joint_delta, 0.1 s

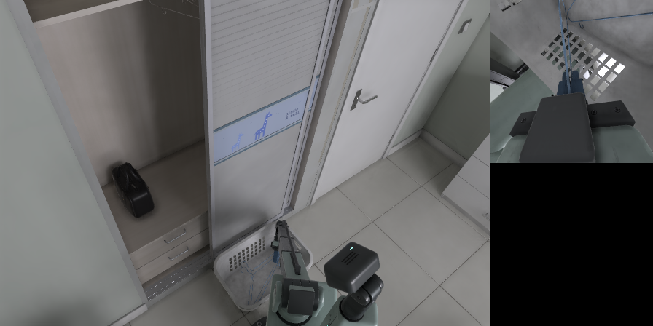R joints 86 46 229 229 5 -104 -62, 102 -504 218, 2 84 -53, -42 -48 -77, 6. Camera 244 571 2418, 6 -64 -77, -99 -16 5

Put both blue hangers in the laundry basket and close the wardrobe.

R500500500500500500500536
